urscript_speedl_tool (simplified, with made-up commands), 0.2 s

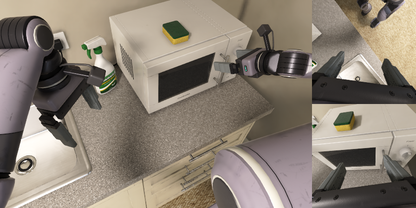R 240 489 575, -48 53 70, 82 -1 57, 94. L -163 407 275, 16 98 -7, -35 -1 -94, 94. Camera 767, 0 78 62, 100 0 0

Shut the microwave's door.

halt
